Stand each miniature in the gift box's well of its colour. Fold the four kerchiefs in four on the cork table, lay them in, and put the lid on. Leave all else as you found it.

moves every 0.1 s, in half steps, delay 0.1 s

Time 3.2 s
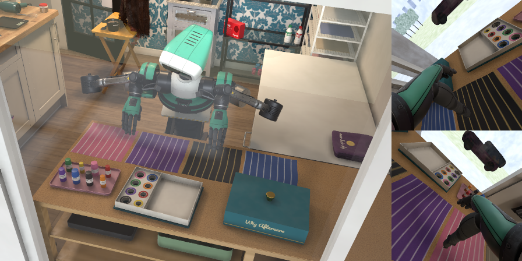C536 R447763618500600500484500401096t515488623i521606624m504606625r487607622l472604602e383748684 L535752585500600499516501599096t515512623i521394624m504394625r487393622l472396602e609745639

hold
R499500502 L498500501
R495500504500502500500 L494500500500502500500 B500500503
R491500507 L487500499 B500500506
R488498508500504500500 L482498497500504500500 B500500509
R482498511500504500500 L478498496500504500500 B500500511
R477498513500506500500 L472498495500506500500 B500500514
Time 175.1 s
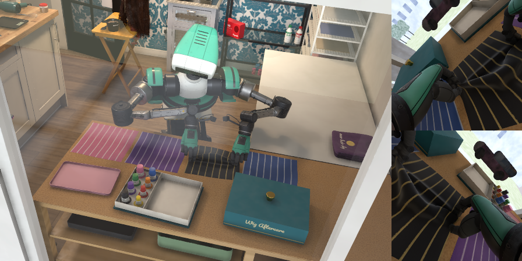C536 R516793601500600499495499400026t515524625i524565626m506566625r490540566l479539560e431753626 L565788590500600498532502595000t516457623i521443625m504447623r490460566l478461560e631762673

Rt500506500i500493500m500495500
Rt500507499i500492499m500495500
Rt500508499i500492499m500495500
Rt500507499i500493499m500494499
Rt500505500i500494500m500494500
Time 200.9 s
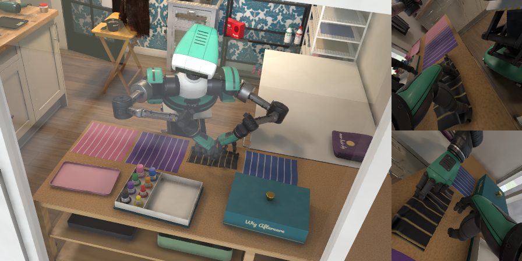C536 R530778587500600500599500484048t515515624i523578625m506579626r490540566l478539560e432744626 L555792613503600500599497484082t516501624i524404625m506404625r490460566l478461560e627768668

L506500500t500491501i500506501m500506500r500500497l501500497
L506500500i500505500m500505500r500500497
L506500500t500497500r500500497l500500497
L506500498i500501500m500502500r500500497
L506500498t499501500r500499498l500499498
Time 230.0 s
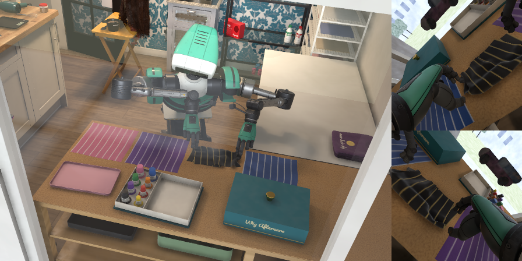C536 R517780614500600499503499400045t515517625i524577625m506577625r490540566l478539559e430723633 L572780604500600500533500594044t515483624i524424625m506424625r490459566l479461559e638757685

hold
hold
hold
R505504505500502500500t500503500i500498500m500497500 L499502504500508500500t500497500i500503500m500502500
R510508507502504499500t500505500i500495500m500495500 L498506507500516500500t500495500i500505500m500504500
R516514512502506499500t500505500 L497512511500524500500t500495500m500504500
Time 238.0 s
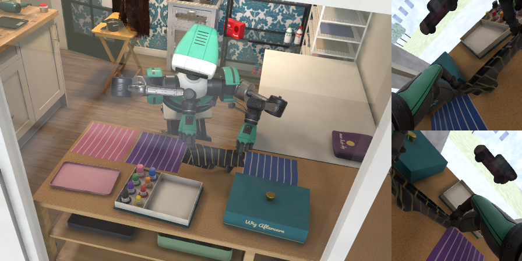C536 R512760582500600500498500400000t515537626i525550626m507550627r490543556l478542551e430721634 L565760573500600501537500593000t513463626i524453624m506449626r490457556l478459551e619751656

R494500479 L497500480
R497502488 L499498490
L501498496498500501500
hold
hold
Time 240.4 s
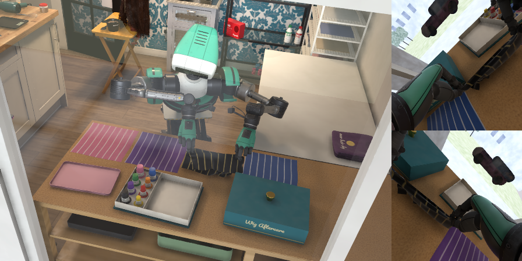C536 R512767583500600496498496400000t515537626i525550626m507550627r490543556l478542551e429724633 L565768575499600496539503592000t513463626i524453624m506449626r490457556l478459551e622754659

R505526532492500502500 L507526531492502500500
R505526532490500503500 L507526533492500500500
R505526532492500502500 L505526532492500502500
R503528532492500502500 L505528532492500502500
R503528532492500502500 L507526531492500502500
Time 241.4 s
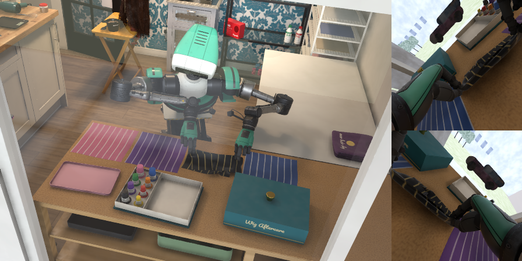C536 R514781598497599483498483401000t515537626i525550626m507550627r490543556l478542551e430725633 L567781589497599483539517591000t513463626i524453624m506449626r490457556l478459551e634761678

R503526532490498503500e517496495 L505528534490500501500
R505526534490500503500e520500490 L507526533490500501500
R505524532492500502500 L507526533492500502500
R505524532494500502500 L507524533
R502522531496500501500 L505522532496500501500
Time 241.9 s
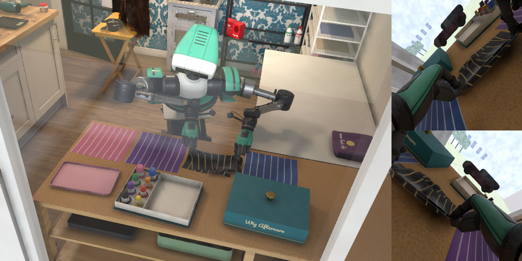C536 R515787605496597476499475403000t515537626i525550626m507550627r490543556l478542551e434724631 L569787596496597475539524589000t513463626i524453624m506449626r490457556l478459551e639761690

R503518526496500501500 L504518528
R501514520 L504512522496500499500
R502510516498500501500 L503510518
hold
R499502504
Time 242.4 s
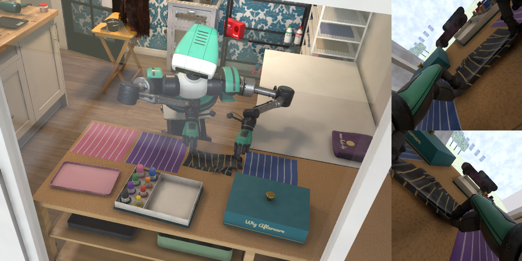C536 R516791610496596473499473404000t515537626i525550626m507550627r490543556l478542551e438726629 L569791602496596473539527588000t513463626i524453624m506449626r490457556l478459551e640760697

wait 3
Rt501513496i497494498m499495497r500500501l500500501 L501500504t503486496i498502499m500504498r500500501
R499498504t500502498i500507502m500506499r500499504l501499503 L502498506t502498498i500492501m500494499r500500503l500501501
R500498506t500490499i500515501m500517500r500498508l501498507 L502498508t502510499i501481502m500483500r500502508l501502505
R500498506t500485499i499519499m500517499r500499506l500498505 L502498508t502515499i501479501m500481500r500502505l501502508
R502498506t500485500i499515498m500515499 L500500506t501515500i500482500r500501503
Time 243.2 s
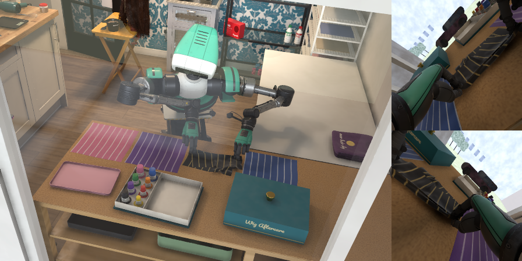C536 R516791611496596473499473404005t515536624i525556627m507557626r490541560l479540554e439726629 L570791602496596473539527588004t514463624i524446627m506443625r490458559l479460553e641759698

R502498506t500493500r500500502l500500502 L500500506t500508500i499490499m500494500r500500502
Rm500504500 L500498506
R501498504r500500502 L500496506r500500502l500500501
R501492504r500500502l500500501 L499492504r500500502
R501486504r500499501 L501486504
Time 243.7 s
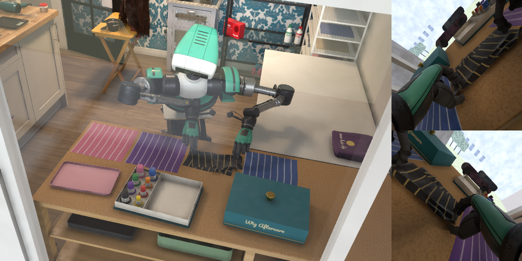C536 R516791612496596473499473404034t515523624i524571625m507571625r490541565l478539559e439725629 L570790604496596473539527588034t515478625i524429626m507429625r490459564l479461559e641759699

R500478500506500498500 L502478499506500500500
R499472496512500499500 L501472496512500499500
R497468482516500498500e468494513 L495468483516500498500
R494470471518500497500e467494515 L494470471518500497500
R493476458518500497500 L493476458518500497500
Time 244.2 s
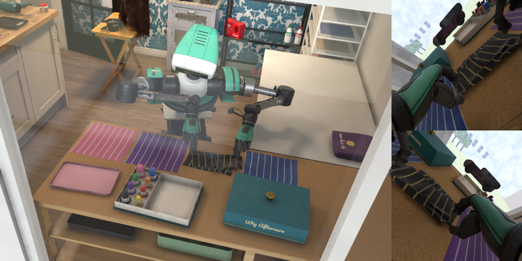C536 R516785612497598479499479402034t515523625i524571625m507571625r490540566l478539559e436724630 L570785603497598479539520590034t515478625i523428626m507429625r490459566l479461560e640759695

R492484457516500498500 L492484457516500498500
R494492471 L494492471
hold
R500498500 L502498499
hold
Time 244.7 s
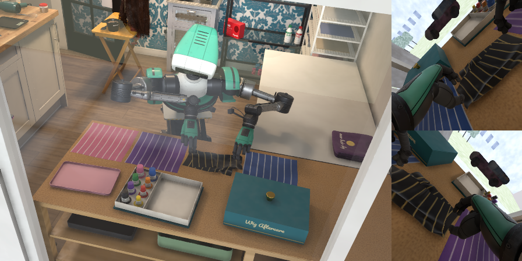C536 R515782604498599490498490401034t515523625i524571625m507572625r490540566l478539559e430725632 L568782596498599490539510592034t515478625i523428626m507429625r490459566l479461560e636761682

L500500500500500500500
R502502493 L499502496
R505506486 L497504490
R510508475 L496508485e494498487
R513512465 L492512477
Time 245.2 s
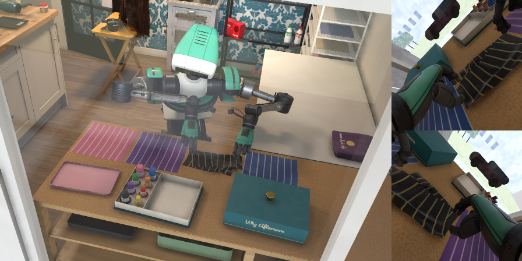C536 R515782603498599489498489401034t515523625i524571625m507572625r490540566l478539559e431726632 L569782595498599490539510592034t515478625i523428626m507429625r490459566l479461560e636761681

R515514456 L493514473
R514514455 L493516473
R515514456e518506491 L493516473
R515514456e516504491 L493516473
R514514461e516504491 L494518477
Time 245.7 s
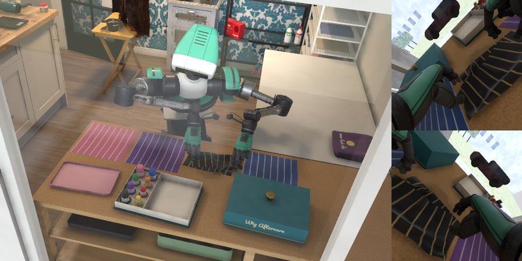C536 R519786593498599490498490401034t515523625i524571625m507572625r490540566l478539559e435728629 L567786589498599490539510592034t515478625i523428626m507429625r490459566l479461560e633762676

R511518466 L496520485
R506518478 L496518493
R504518491 L499514496
R500512500 L500508500
R501506502
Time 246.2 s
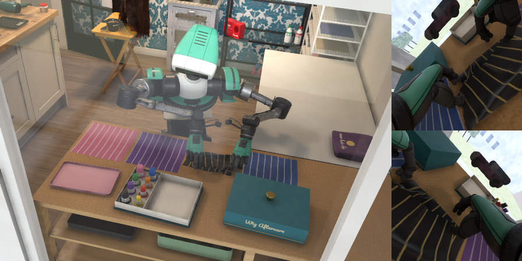C536 R521790586498599490498490401034t515523625i524571625m507572625r490540566l478539559e438730627 L566790585498599490539510592034t515478625i523428626m507429625r490459566l479461560e632764674

hold
R500500500 L500500500
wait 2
R500504500 L500502500
R500506500 L500506500
hold
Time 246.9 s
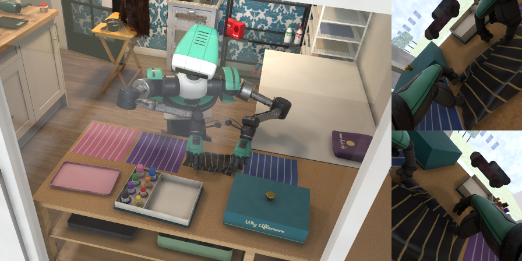C536 R521791586498599489498489401034t515523625i524571625m507572625r490540566l478539559e438731627 L566791585498599490539510592034t515478625i523428626m507429625r490459566l479461560e632765674

hold
R500502500
hold
R498502501 L500502500498500501500
R494502502 L498502501494500502500t500499500
R493502504t500499500 L498500501491500505500
R491502505 L496500501489500505500
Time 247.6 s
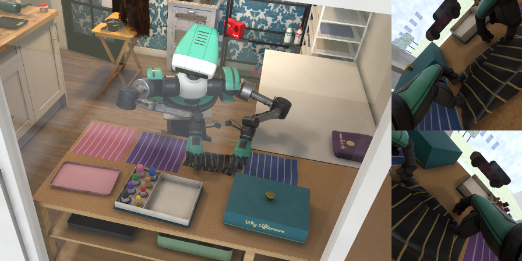C536 R521792586498599489498489401033t516523624i524571625m507572625r490540566l478539559e438731627 L565791585498599488539512591034t515478624i523428626m507429625r490459566l479461560e632765675

R489502505t499498500 L496500501487502506500
R487502504 L494500500487502506500
R487500506t498497500 L491500498489500505500
R489500505 L486502495
R489502505 L483502492496500501500t502499500
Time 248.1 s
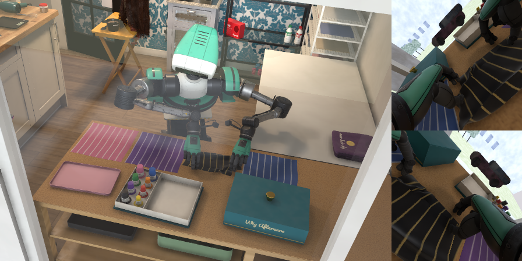C536 R518792587498599489498489401034t516523624i524571625m507572625r490540566l478539559e435731628 L564791584493597478538523589034t514478624i523428626m507429625r490459566l479461560e634766678

R488502503 L483502490
R489500505 L483502490
R489500505 L483502490
R489502505 L483502490
R488502503t498499501 L481502491t503499500
